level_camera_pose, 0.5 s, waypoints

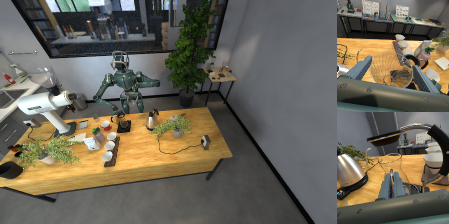R -588 1116 1033, 61 11 -78, -79 0 -62, 7. L -424 921 1090, -17 43 -89, -98 1 20, 96. Base. Camera 1274, 0 70 71, 100 0 0
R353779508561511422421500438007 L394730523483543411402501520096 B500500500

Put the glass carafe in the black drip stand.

R355780506561510422421500438000 L394730523482542411402501520088
